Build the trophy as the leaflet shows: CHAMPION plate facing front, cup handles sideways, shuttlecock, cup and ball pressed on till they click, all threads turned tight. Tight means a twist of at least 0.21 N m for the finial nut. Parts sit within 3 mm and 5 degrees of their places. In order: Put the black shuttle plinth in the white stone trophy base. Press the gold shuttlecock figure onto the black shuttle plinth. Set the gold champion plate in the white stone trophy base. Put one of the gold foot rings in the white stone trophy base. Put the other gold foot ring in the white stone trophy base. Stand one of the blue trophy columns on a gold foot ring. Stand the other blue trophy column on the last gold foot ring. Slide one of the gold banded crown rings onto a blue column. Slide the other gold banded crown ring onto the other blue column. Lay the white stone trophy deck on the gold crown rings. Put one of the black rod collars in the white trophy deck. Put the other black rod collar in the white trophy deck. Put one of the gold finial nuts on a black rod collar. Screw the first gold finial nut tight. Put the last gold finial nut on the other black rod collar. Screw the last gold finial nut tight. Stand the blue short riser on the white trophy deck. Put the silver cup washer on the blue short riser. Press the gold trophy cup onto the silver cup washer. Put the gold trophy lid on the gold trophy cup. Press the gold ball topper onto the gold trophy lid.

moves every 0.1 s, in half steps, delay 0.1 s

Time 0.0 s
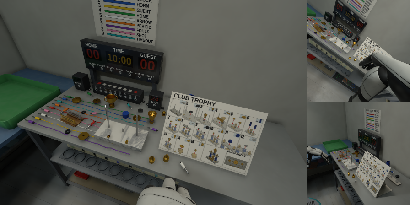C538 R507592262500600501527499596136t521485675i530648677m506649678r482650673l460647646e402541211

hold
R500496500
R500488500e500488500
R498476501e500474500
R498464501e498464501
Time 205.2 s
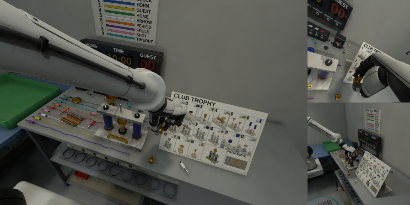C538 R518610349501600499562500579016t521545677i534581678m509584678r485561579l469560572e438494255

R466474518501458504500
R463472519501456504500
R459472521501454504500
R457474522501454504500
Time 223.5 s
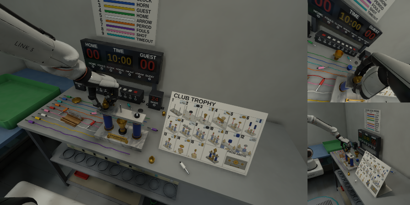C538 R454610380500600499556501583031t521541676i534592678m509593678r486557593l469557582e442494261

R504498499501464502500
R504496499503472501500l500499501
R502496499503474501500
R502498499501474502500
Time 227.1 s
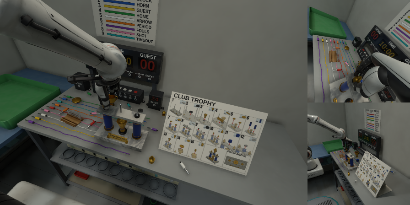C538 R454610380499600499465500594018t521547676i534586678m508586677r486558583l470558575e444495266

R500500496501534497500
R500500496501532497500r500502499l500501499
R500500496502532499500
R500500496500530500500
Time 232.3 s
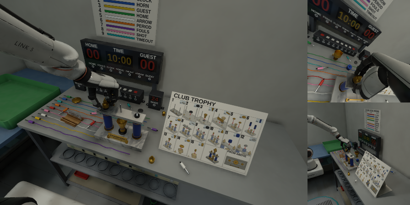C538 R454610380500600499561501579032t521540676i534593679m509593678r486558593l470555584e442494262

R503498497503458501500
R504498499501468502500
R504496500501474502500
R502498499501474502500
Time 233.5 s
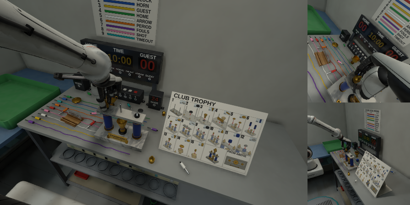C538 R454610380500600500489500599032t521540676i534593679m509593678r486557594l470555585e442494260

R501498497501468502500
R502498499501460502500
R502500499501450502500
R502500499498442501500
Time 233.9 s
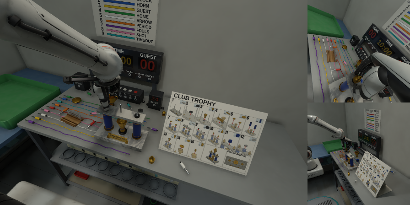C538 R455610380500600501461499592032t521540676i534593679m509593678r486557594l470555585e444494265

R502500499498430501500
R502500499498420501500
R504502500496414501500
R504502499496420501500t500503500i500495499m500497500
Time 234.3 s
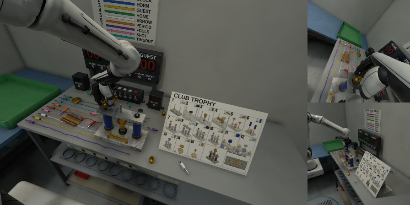C538 R454609380501600502419500558032t521540676i534593679m509593678r486557594l470555585e449496277

R504502499496446501500t500504500i500493499m500495500
R501500497496472501500t500504500
R501500497496488501500t500504500i499500500m500495500
Rt500504500m499500500
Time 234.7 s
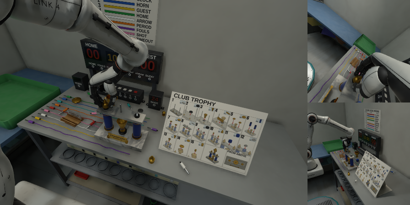C538 R455609381500600501403500526023t521544676i534588678m509589678r486557594l470555585e454500290

Rm500501500
Rt500499500i500499500m500499500
Rt500504498i500496499m500495498r500500498l500500498
Rt501509497i500494498m500492497r500500496l501500496
R500500496500518500500m500494498r500500496
R500500496500546500500t501510498i499495499m500494498r500500496l501501496
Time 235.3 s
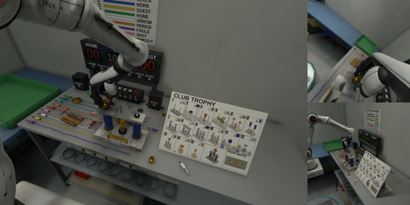C538 R455610381499600500403499525020t521547676i534588678m509588678r486557592l470555583e455501291

R502498495502564499500t501511497m499494498r500500496l501501496
R502498495502572499500t501512497i499495499m499493498r500501496
R500498496501572497500i499494498r500501496l500501497
R500498496501570497500t501512497i499493498m500492497r500501496l500501497
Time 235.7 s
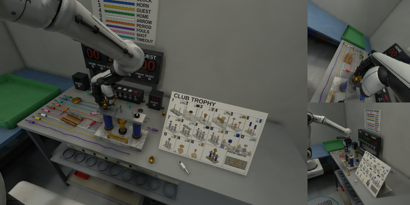C538 R455610380499600499422500563019t522548676i534588678m509587678r486557587l470556578e451497280

R500500496504564499500r500501496l500501497
R500498496504558499500
R500500496501554497500r500501497l500501497
R500500496501546497500
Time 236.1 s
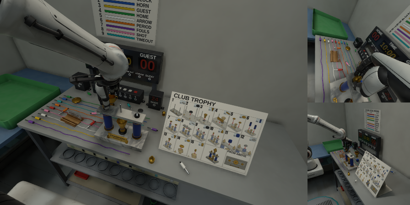C538 R454610380499600500462500592018t522548676i534588678m509587678r486558583l470558575e445495267

R500500496501536497500r499502498l500501498
R501500497501532497500
R501500497501530497500
R501500497501530497500r500502499
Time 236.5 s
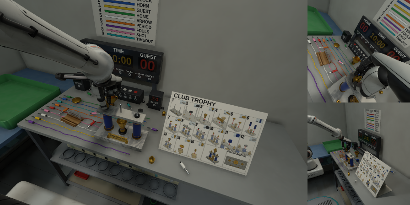C538 R454610380499600500492500600018t522548676i534588678m509587678r486560580l469559572e443494260

R501500497500528500500
R501500497500526500500
R501500497499526498500
R501500497499526498500
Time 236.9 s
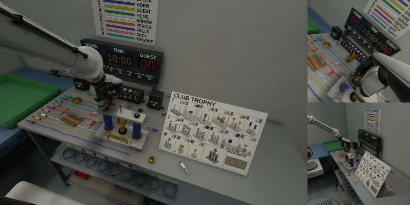C538 R454610380499600500513500599018t522548676i534588678m509587678r486561579l469559572e442494258

R501500497500528500500
R501500497500532500500
R501500497499534498500
R501500497499534498500
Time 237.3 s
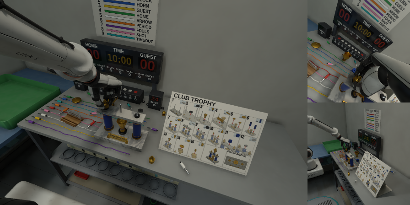C538 R454610380499600500535500594018t522548676i534588678m509587678r486561579l469559572e442494257

R501500497499540498500t499512496
R502500499500554500500
R502500499500564500500
R502498499499568498500
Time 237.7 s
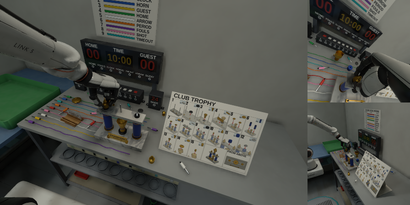C538 R454610380499600500563500578018t522548676i534588678m509587678r486561579l469559572e442494261

R502500499497570499500
R502500499497570499500
R502498499497568499500
R502500499498568501500t499514496i499495498m500495498
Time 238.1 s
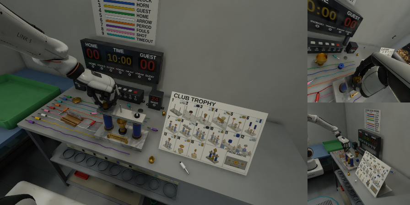C538 R454610380500600501594500535018t522547676i534587678m509586677r486561579l469559572e440495274

R502500499498570501500
R504498499498570501500
R504500499498570501500
R504500499498570501500
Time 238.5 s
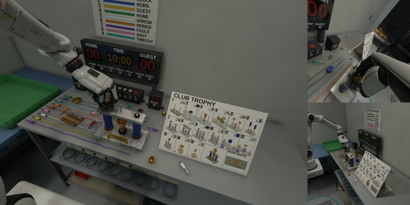C538 R454610380500600501598500483018t521547676i534587677m509586678r486561579l469559572e437500289

R504500499498570501500
R504500499499568503500
R504498499499556503500
R504498499499530503500
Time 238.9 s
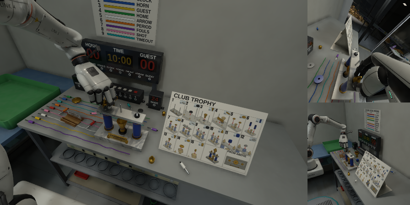C538 R454610381501600501576500435018t521547676i534586677m509586678r486561579l469559572e437506303

R503500497499508503500
hold
R503498497
Rt501508498i499497500m500496499
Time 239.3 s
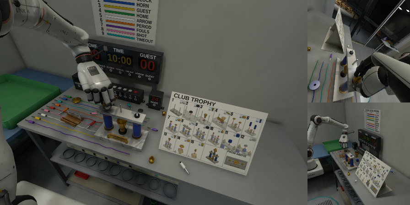C538 R454610381500600500566500425018t520547676i534586677m509586678r486561579l469559572e437508307

Rt500501500i500499500m500499500
R503498497501496502500t500499500i500501500m500501500
R503498497501488502500t500499500i500502500m500502500
R501500497501470502500t500499500i500503500m500503500
R501500497500442500500t500499500i500503500m500503500
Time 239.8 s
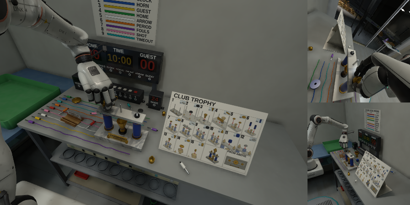C538 R454610381500600500571500429023t520544677i534588677m509588678r486561579l469559572e437507306

R500498496500422500500t500498500m500503500
R500496496500418500500t500498499
R500496496500416500500t500498499
R500498496500414500500m500501500r500500501l500500501
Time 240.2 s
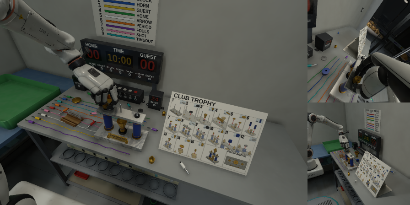C538 R454610380500600499598500479028t520542676i534590677m509591678r486561579l469559572e437501293

R500496496503414501500t501499500i500501500m500502499r500499502l500499502
R500496496503416501500t501500501i500502501m500502500r500497508l501497508
R500496496503416501500t501500501r500498505l501498505
R501498497503416501500r500496506l502497505
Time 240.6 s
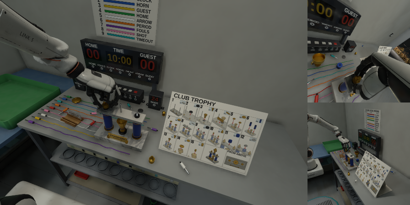C538 R454610380500600499590501543031t521540676i534592678m509593678r486559585l469557577e440496275

R503496497503422501500i500501500r500499507l501498504
R503496497503436501500
R503496497503448501500
R501498497503454501500r500500502l500501502
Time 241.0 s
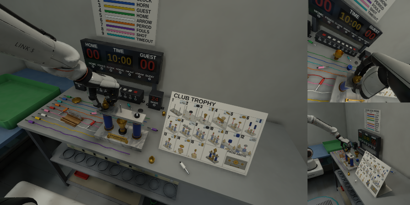C538 R454611380500600499555501584031t521540677i534593678m509593678r486557592l470554582e442494261

R502496499503460501500
R504496500503468501500l500501502
R504496500501474502500
R502498499501474502500
